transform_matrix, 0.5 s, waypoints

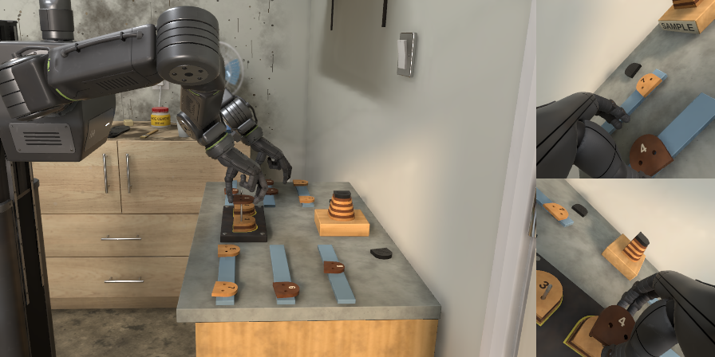R 441 -49 83, 0 -1 -100, 100 0 0, 40, tips 12 9 105, 21 62 105, 5 62 105, -9 36 47, -18 35 43. L 511 236 46, 1 0 -100, -100 9 -1, 65, tips 13 -1 105, 20 -78 106, 6 -78 105, -9 -34 55, -18 -33 50. Base. Camera 439 -1103 423, 5 96 -27, 100 -4 2
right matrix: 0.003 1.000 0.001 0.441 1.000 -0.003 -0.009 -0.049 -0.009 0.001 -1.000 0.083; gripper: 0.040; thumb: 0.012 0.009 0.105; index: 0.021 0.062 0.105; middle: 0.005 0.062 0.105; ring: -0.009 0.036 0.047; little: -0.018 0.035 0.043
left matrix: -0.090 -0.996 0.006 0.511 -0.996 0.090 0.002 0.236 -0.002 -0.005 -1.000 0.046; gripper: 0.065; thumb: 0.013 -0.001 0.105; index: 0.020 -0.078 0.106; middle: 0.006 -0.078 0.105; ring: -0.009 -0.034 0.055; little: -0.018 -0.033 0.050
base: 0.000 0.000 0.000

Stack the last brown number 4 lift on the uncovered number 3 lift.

right matrix: 0.021 1.000 0.009 0.441 1.000 -0.021 -0.011 -0.050 -0.011 0.010 -1.000 0.081; gripper: 0.026; thumb: 0.014 0.022 0.104; index: 0.019 0.055 0.104; middle: 0.005 0.056 0.104; little: -0.018 0.034 0.044
left matrix: -0.116 -0.993 0.005 0.510 -0.993 0.116 0.001 0.235 -0.002 -0.005 -1.000 0.028; gripper: 0.056; thumb: 0.013 -0.005 0.105; index: 0.019 -0.074 0.106; middle: 0.006 -0.073 0.105
